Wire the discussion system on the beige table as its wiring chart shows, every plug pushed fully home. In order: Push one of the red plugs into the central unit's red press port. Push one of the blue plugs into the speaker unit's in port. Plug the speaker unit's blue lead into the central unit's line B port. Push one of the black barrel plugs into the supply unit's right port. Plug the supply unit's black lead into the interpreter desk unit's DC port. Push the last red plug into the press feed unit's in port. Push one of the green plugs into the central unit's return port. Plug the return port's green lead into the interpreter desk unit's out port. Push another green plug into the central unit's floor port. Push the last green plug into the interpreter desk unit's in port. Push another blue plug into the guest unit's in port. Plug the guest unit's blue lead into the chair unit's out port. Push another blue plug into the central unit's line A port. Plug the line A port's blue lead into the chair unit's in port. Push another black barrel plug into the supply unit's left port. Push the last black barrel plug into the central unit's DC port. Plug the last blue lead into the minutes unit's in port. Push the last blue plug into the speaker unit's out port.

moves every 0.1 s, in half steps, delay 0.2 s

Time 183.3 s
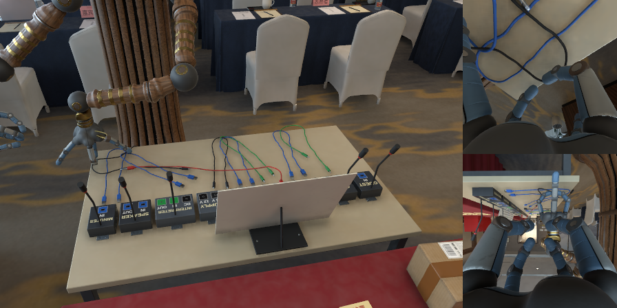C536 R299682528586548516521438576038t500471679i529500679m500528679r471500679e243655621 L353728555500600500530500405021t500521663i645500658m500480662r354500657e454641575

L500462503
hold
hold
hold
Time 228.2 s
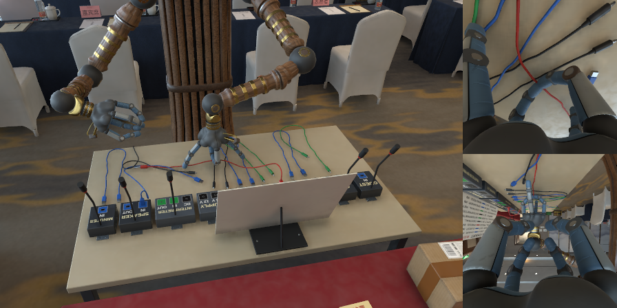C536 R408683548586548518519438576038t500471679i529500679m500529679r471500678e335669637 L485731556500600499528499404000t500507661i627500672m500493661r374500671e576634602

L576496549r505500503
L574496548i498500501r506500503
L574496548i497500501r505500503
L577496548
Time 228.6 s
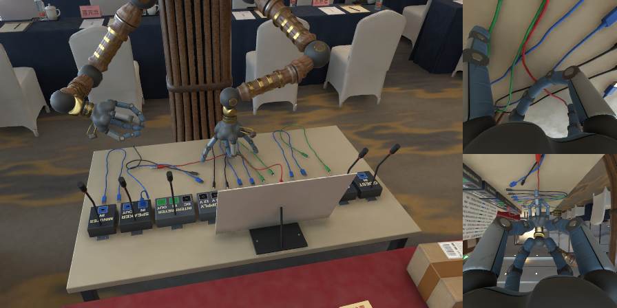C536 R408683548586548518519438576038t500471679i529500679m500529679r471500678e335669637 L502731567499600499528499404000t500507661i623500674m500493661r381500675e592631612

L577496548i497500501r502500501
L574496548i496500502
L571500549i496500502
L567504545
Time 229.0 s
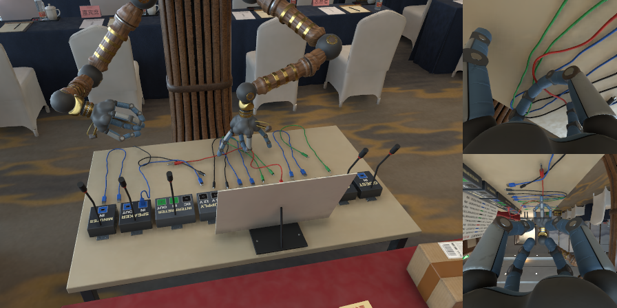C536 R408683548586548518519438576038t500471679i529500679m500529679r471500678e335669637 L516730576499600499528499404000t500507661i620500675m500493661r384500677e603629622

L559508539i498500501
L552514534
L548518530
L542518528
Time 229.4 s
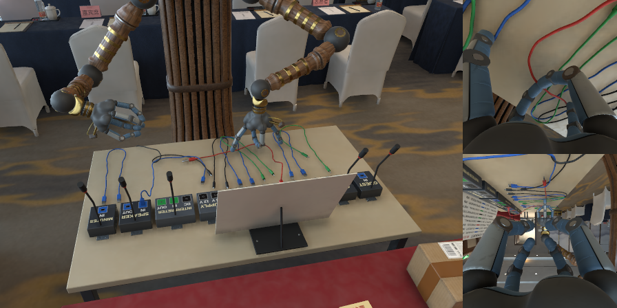C536 R408683548586548518519438576038t500471679i529500679m500529679r471500678e335669637 L532732586500600499528500404000t500507661i616500677m500493661r384500677e615624638

L526512518t500494494i508500496m500511490r492500496
Lt500503499i516500491m500500498r483499491
Lt500508501i527500482m500492501r477499487
Lt500509502m500490502r477499484
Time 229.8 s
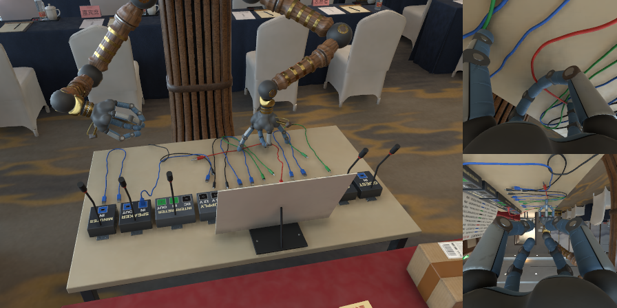C536 R408683548586548518519438576038t500471679i529500679m500529679r471500678e334669637 L537734590499600500528500404000t500508661i623500674m500493661r377501673e618623643

Lt500507502i514500489m500491502r483500486
Lt500502501m500496501r492500493
hold
L496496499t500503500m500497500
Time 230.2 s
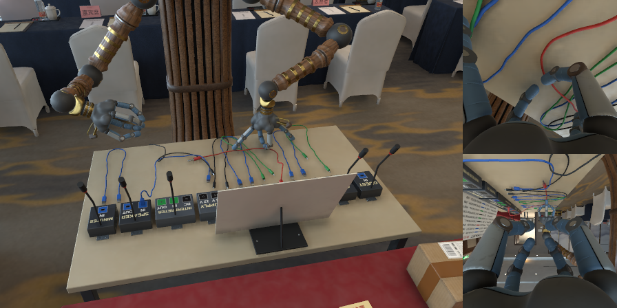C536 R408683548586548518519438576038t500471679i529500679m500529679r471500678e335669637 L538735590500600500528500404015t500518663i645500658m500483663r354500657e618624643

L473478489t500505500m500496500r501500501
L447460476500498500500
L426462467500496500500
L412472463500494500500
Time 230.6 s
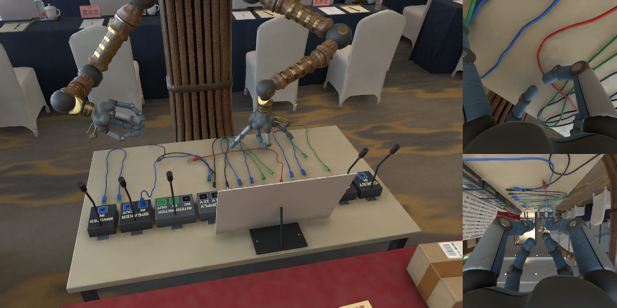C536 R408682548586548518519438576038t500471679i529500679m500529679r471500678e335669637 L532730587500600500529500404022t500521663i645500658m500479663r354500657e615623638

L407478460500494500500
L408478458500496500500
L407478460500496500500
L409478461499496502500
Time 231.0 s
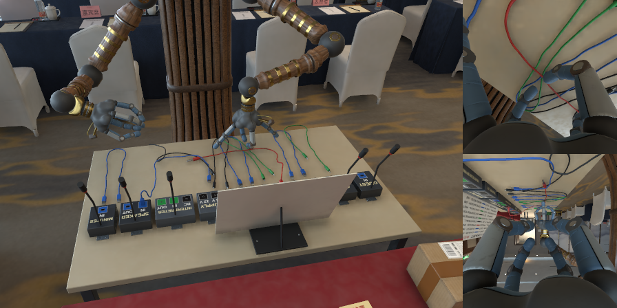C536 R408683548586548518519438576038t500471679i529500679m500529679r471500678e335669637 L512725578500600500532500405024t500522663i645500658m500479663r354500658e602628621

L409478461499496502500
L410478459497494500500
L408478458497494500500
L408478458499496502500e419498441
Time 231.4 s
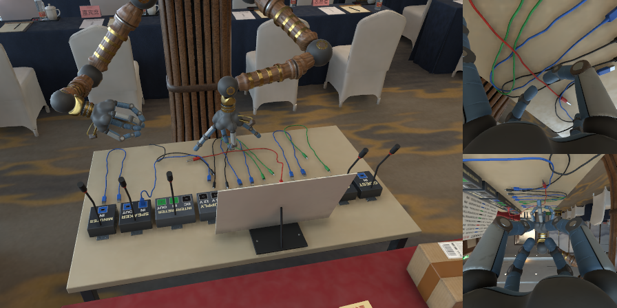C536 R408683548586548518519438576038t500471679i529500679m500529679r471500678e334669637 L491720568500600500536500407024t500522663i645500658m500479663r354500658e586631607

L410478459499496502500e417494444
L410476459499496502500e414494450
L409478461499496502500e413494455
L416480464499496502500
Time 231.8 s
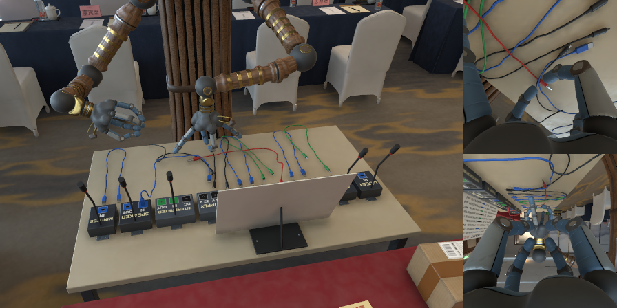C536 R408683548586548518519438576038t500471679i529500679m500529679r471500678e335669637 L473716560500600501539500408024t500522663i645500658m500479663r354500658e572630597

L451486479
L487494494497498500500
hold
hold
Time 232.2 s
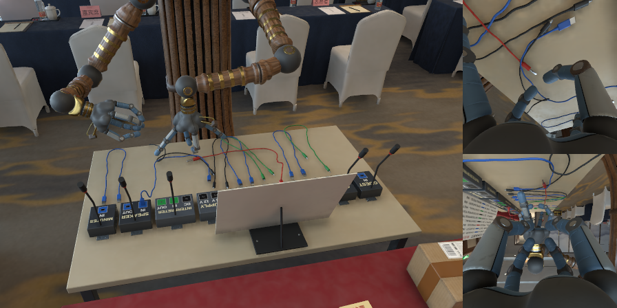C536 R408683548586548518519438576038t500471679i529500679m500529679r471500678e335669637 L458713553501600501542500409024t500522663i645500658m500479663r354500658e555629589

hold
hold
hold
hold
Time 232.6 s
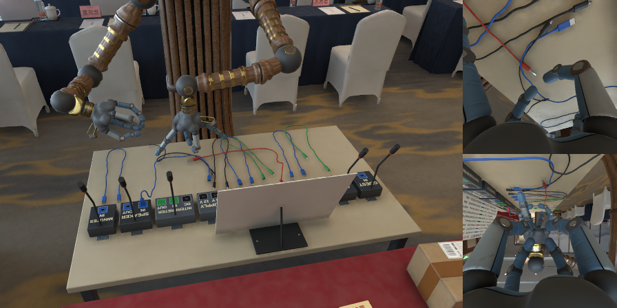C536 R408683548586548518519438576038t500471679i529500679m500529679r471500678e335669637 L458713553500600500542500409024t500522663i645500658m500479663r354500658e555629589

hold
hold
hold
hold
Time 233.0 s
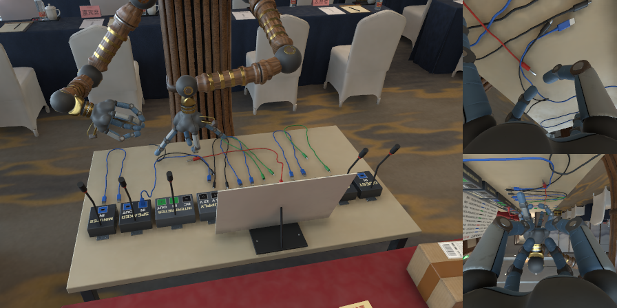C536 R408683548586548518519438576038t500471679i529500679m500529679r471500678e335669637 L458713553500600500542500409024t500522663i645500658m500479663r354500658e555629589

hold
hold
hold
hold
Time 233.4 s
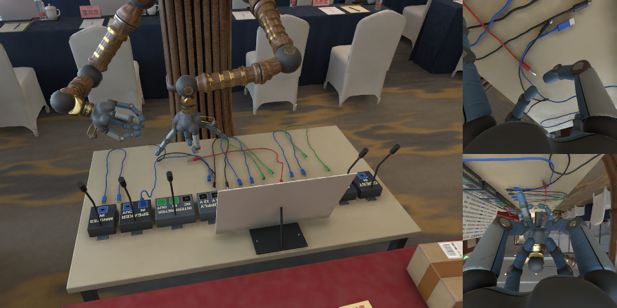C536 R408683548586548518519438576038t500471679i529500679m500529679r471500678e335669637 L458713553500600500542500409024t500522663i645500658m500479663r354500658e555629589

hold
hold
hold
hold
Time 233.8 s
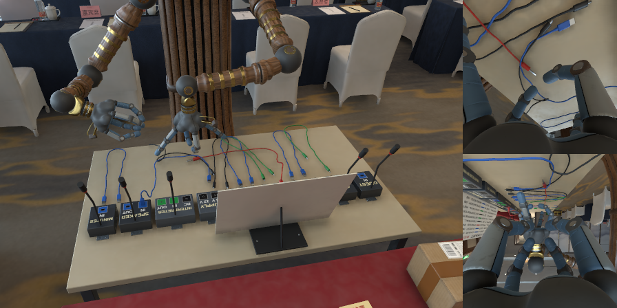C536 R408683548586548518519438576038t500471679i529500679m500529679r471500678e335669637 L458713553500600500542500409024t500522663i645500658m500479663r354500658e555629589

hold
hold
hold
R464498497503504500500 L509472537500514500500
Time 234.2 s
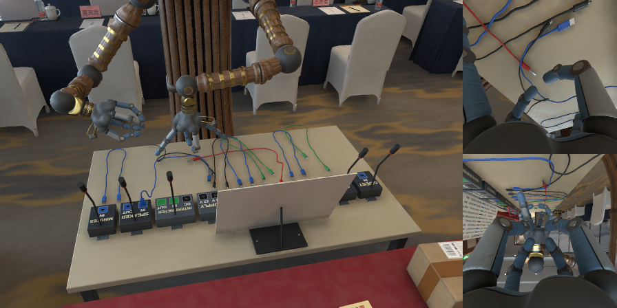C536 R408683548586548518519438576038t500471679i529500679m500529679r471500678e335669637 L458713553500600500542500409024t500522663i645500658m500479663r354500658e555629589

R427498493504508498500 L517444572500526500500
R411496493505510497500e475480509 L521434583499530502500
R414496493507510498500e472478503 L519442579500528500500
R415498491507510498500e474478500 L512466550501518498500
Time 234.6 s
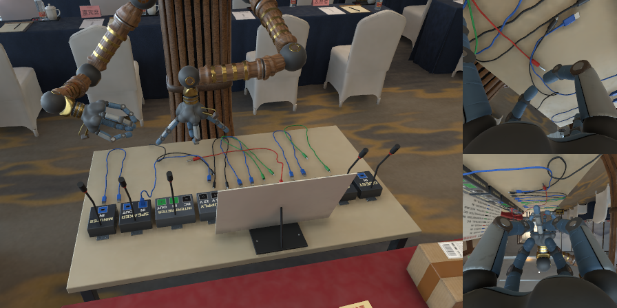C536 R395682546587546515522435573038t500471679i529500679m500529679r471500678e331667639 L461703565499600499527499404024t500522663i645500658m500479663r354500658e563625590

R416498490507510498500e476476499 L504490518
R415498489507510498500e475474496
R422498492505510497500e478476493 L502500501
R452496496503506500500
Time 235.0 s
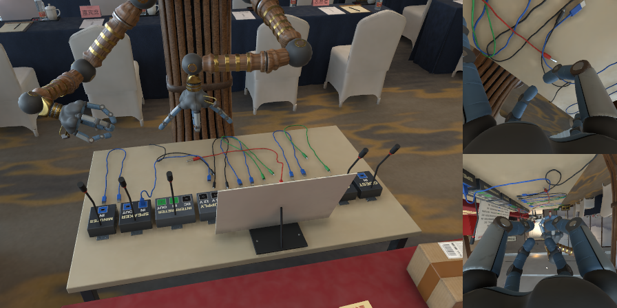C536 R378682544589544511525431568038t500471679i529500679m500529679r471500678e327664640 L462699571500600499519499402024t500522663i645500658m500479663r354500658e565623590

R486496502
hold
hold
B500499500
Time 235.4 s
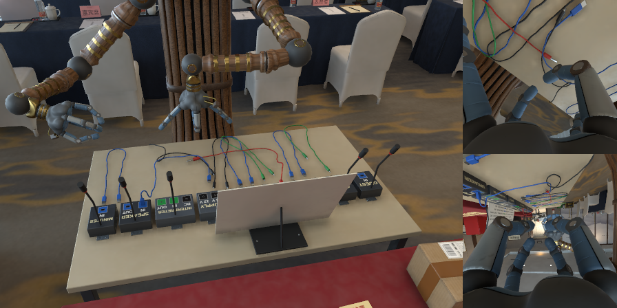C536 R369682543590543508527430566038t500471679i529500679m500529679r471500678e324661640 L462699571500600499519499402024t500522663i645500658m500479663r354500658e565623590

B500493500
B499481499
B499469499
R493502502 B499460500
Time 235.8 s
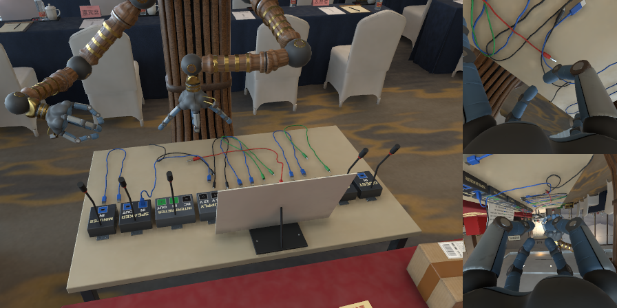C536 R366682542590543508528430566038t500471679i529500679m500529679r471500678e320660639 L460699571499600499519500402024t500522663i645500658m500479663r354500658e561623590

B499456499
B498456499
B498460499
B499469500
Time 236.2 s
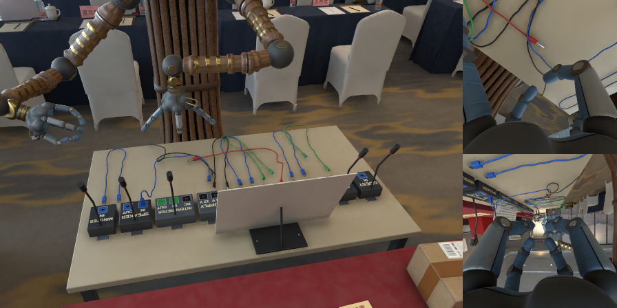C536 R346683539590543508527430566038t500471679i529500679m500529679r471500678e302661636 L439699567500600500519500402024t500522663i645500658m500479663r354500658e542623586

B500481500
B500493500
hold
hold
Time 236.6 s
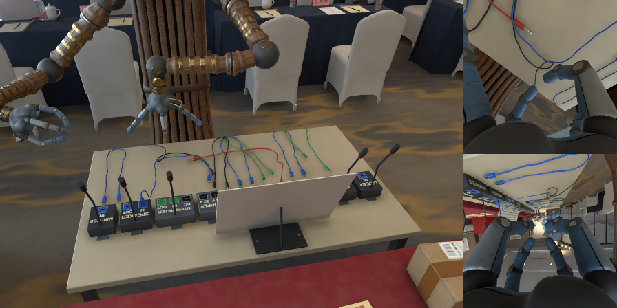C536 R337682538590543508527430566038t500471679i529500679m500529679r471500678e293661635 L430699566500600500519499402024t500522663i645500658m500479663r354500658e534623585

hold
hold
hold
hold
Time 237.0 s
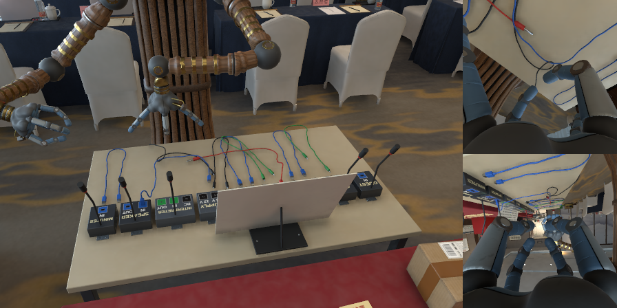C536 R338682538590543508527430566038t500471679i529500679m500529679r471500678e293661635 L431699566500600499519500402024t500522663i645500658m500479663r354500658e533623585

hold
L503504502
L503530500
L502558497
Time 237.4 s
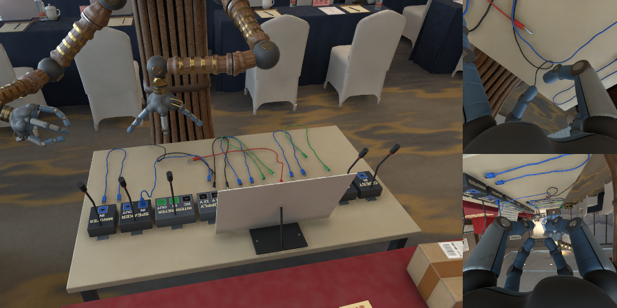C536 R338682538590543508527430566038t500471679i529500679m500529679r471500678e293661635 L431699566500600500519500402024t500522663i645500658m500479663r354500658e533623585

L502570497500498500500
L503570500
L502570501
L503566502
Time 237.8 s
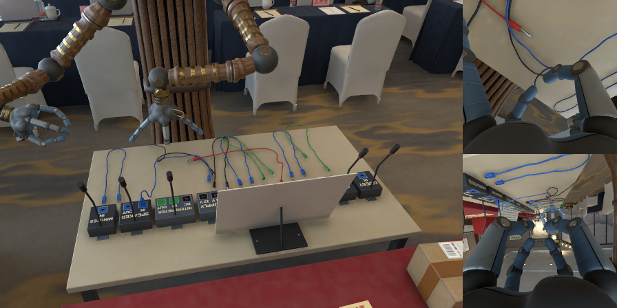C536 R337682538590543508527430566038t500471679i529500679m500529679r471500678e293661635 L431712565500600500520500402024t500522663i645500658m500479663r354500658e532629587

L502540504
hold
L502498501
hold
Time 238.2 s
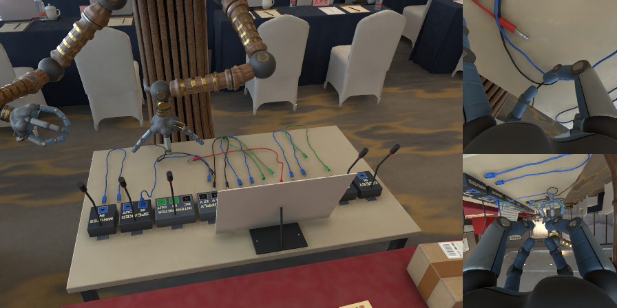C536 R338682538590543508527430566038t500471679i529500679m500529679r471500678e293661635 L431723565500600500520500402024t500522663i645500658m500479663r354500658e531635589

L503502502t500497500m500503500
L511524506500502500500t500497498i499500501m500504498r501500501e502504504
L520548510500504500500t500498500i501500500m500502500r500501500e507514511
L521554509t500497499i499500501m500504498r501500501e507520513
L517548508500502500500t500495497i493500506m500507495r506500505
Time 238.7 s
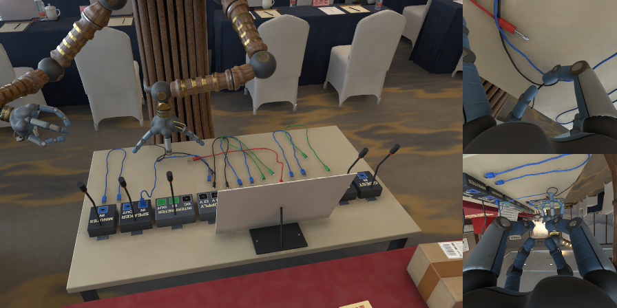C536 R337682538590543508527430566038t500471679i529500679m500529679r471500678e293661635 L433727566500600500519500402018t500519662i645500658m500481662r354500658e532637591

L512538507t500500501i501500500m500499501r500500499
L508530506r498500498
L503514502t500503502
L503506502
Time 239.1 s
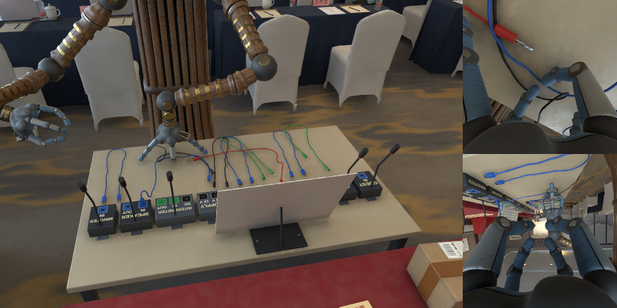C536 R338682538590543508527430566038t500471679i529500679m500529679r471500678e293661635 L436738567500600500518500402013t500517662i643500660m500484661r357500660e533640593

Lt500497502m500503502
Lt500498502
Lt500497502
Lt500497502m500503502
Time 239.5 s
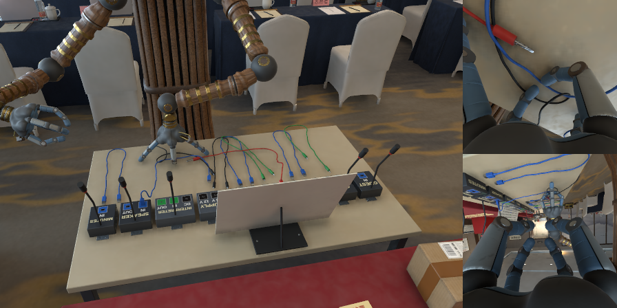C536 R337682538590543508527430566038t500471679i529500679m500529679r471500678e293661635 L436738567500600500518500402010t500515661i646500657m500485661r354500657e533640593

Lt500497502m500503502
Lt500497502m500503502
Lt500497502m500503502
Lt500496501m500504501
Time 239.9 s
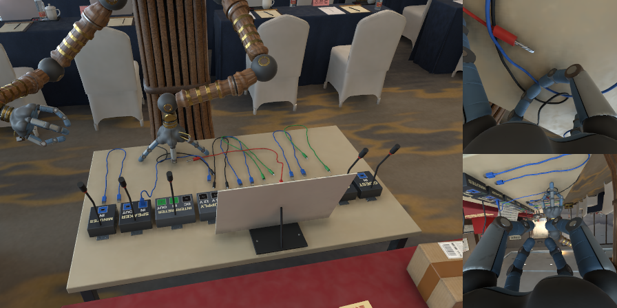C536 R338682538590543508527430566038t500471679i529500679m500529679r471500678e293661635 L436738567500600500518500402001t500510661i646500657m500490661r354500657e533640593

Lt500498501m500501501
Lt500496497i497500503m500507495r503500503
Lt500491493i493500506m500514489r507500506
Lt500488490i492500506m501519484r508500506
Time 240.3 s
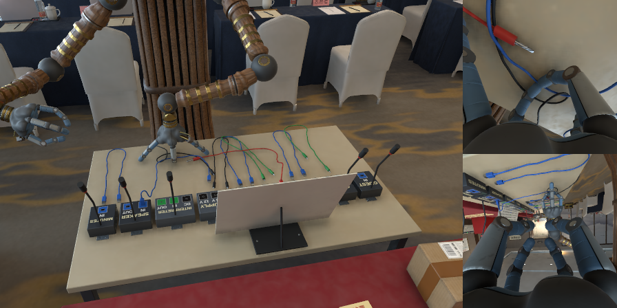C536 R338682538590543508527430566038t500471679i529500679m500529679r471500678e293661635 L436738567500600500518500402000t500508663i646500657m500491663r354500657e533640593

L498500503i492500506r508500506
L492484504i492500506r508500506
L479468504i492500506r508500506
L465456503i492500505r508500505
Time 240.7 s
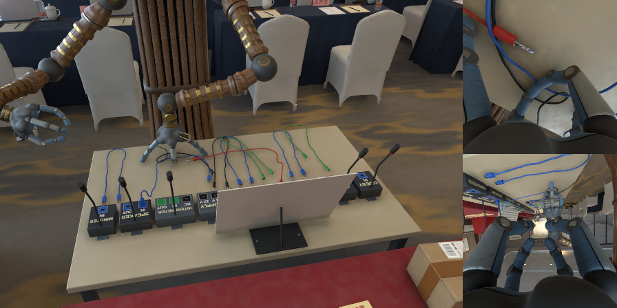C536 R338682538590543508527430566038t500471679i529500679m500529679r471500678e293661635 L436738567500600500518500402000t500508662i639500663m499491662r361500663e533640593

L452454503i492500505r508500505
L443454501i492500505r508500505
L439456503i492500505r508500505
L439454503i491500504r509500505
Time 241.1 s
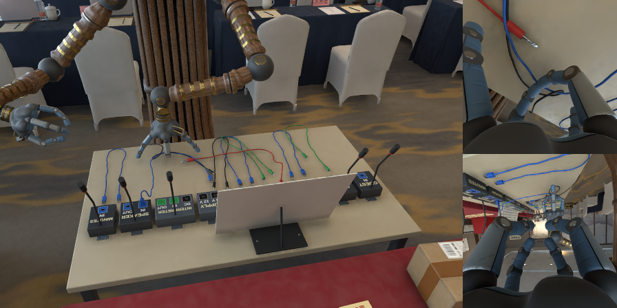C536 R338682538590543508527430566038t500471679i529500679m500529679r471500678e293661635 L428729567500600500518500402000t500508662i629500670m499491662r371500670e528638589

L438454502i494500503e444480474
L438454502i495500502e443478475
L439460503r503500501e443482478
L442470503
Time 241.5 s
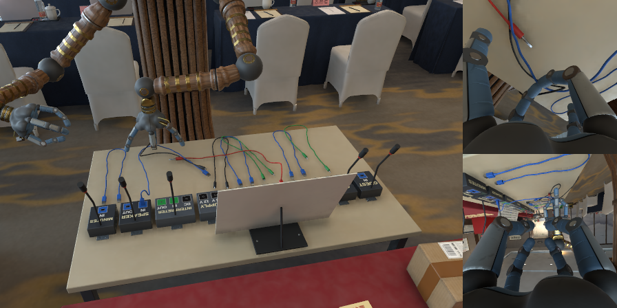C536 R338682538590543508527430566038t500471679i529500679m500529679r471500678e293660635 L412718567501600500518500402000t500508662i618500676m499491662r381500676e513633583

L448490502
L455518502r501500500
L462546503
L470568502
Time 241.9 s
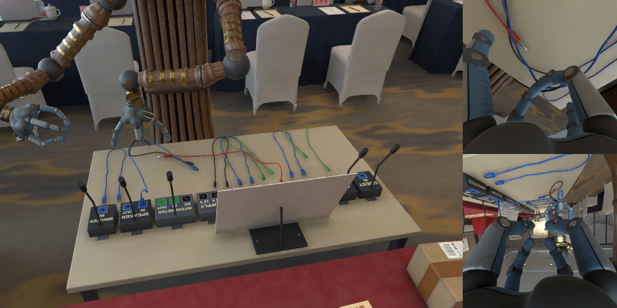C536 R337682538590543508527430566038t500471679i529500679m500529679r471500678e293661635 L400715567501600500518500402000t500508662i616500677m499491662r384500677e501633580

L480576502
L488570503498502503500
L496550502t500490491i502500499m501517486r497500499e487518510
L502522504499500502500t500497496i513500493m501508493r486500493
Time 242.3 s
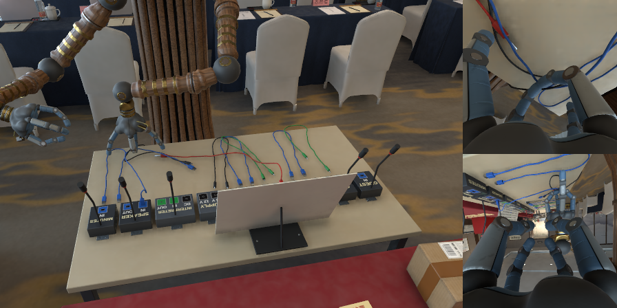C536 R337682538590543508527430566038t500471679i529500679m500529679r471500678e293661635 L393729567501600501517501402000t500508662i616500677m499491662r385500677e494640583

L503504502t500505499i522500487m501497499r478500487
Lt500508501i521500487m501493501
Lt500508501i515500490m501492501r484500489
Lt500504501i510500492m500493502r490500492
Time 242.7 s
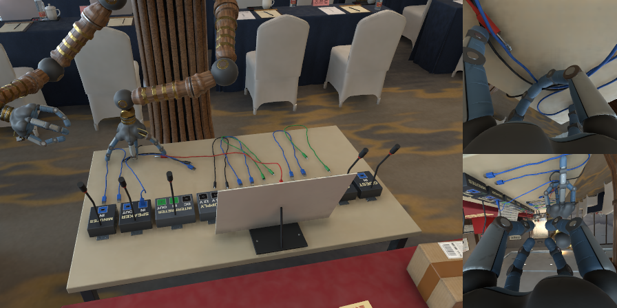C536 R338682538590543508527430566038t500471679i529500679m500529679r471500678e293661635 L393734567500600500517500401001t500511661i632500668m500490661r368500668e494641584

Li506500495m500495501r493500494
Lt500499500
L506490502500494500500t500505500i504500496m499492501r497500497
L513474503500484500500i503500497m499492501r497500497
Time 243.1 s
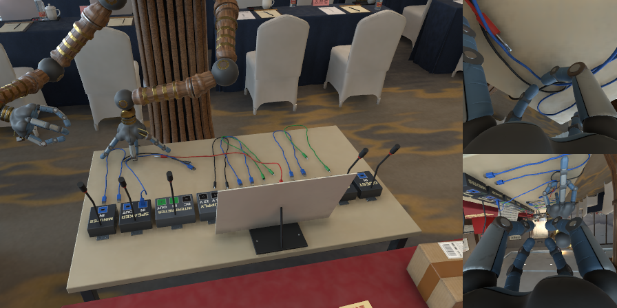C536 R338682538590543508527430566038t500471679i529500679m500529679r471500678e293661635 L393734567500600500517500401015t500517663i643500660m500483663r358500661e494641584

L523470503500476500500m499493501r497500497
L530480504500468500500i504500497m500499500r497500497
L533490503500464500500m500503499r494500494
L533494503500464500500i502500498
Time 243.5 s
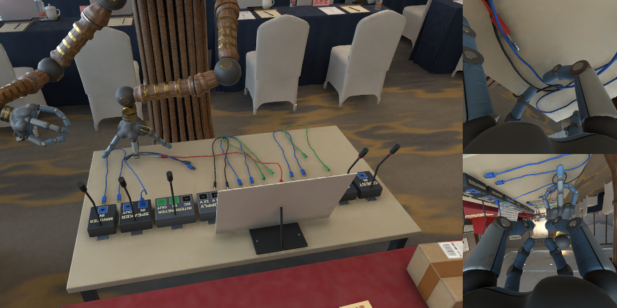C536 R337682538590543508527430566038t500471679i529500679m500529679r471500678e293661635 L396730568500600500528500404027t500522663i644500660m500475664r360500663e497641584

L533494506500466500500
L533494506500466500500e525510510
L533492503501464498500
L533494503501464498500
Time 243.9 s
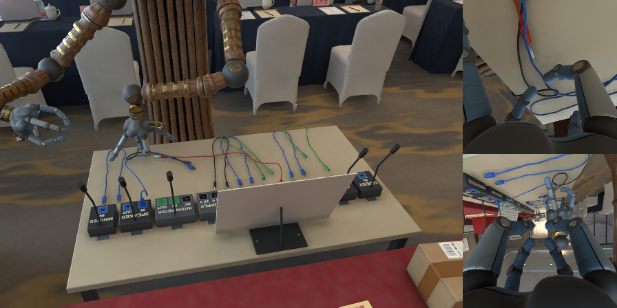C536 R338682538590543508527430566038t500471679i529500679m500529679r471500678e293661635 L404728568499600500556500417025t500522663i647500657m500478663r360500663e507645588

L532494505500464500500
L535494504500464500500
L535492504500466500500
L533494503501466498500
